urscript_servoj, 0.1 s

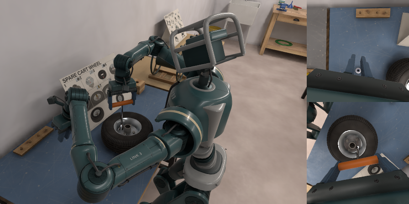R joints 109 7 -87 97 -70 92 -50, 354 54 209, -1 0 -100, 62 78 0, 100. L joints 93 71 -75 117 -98 96 34, 445 335 192, 32 9 -94, -16 -98 -14, 17. Torso joints 381. Base. Camera -83 836 844, 29 -78 -56, -91 -40 10
servoj([1.9021, 0.1199, -1.5249, 1.6957, -1.2250, 1.6097, -0.8786]) # right
rq_move(24) # right
servoj([1.6209, 1.2397, -1.3149, 2.0440, -1.7142, 1.6678, 0.5925]) # left
rq_move(215) # left
set_torso([0.381])
set_base([0.000, 0.000, 0.0000])

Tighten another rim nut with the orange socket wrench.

servoj([1.9605, 0.1171, -1.5812, 1.6923, -1.1765, 1.5625, -0.4536]) # right
rq_move(46) # right
servoj([1.6228, 1.2386, -1.3138, 2.0423, -1.7126, 1.6703, 0.5918]) # left
set_torso([0.380])
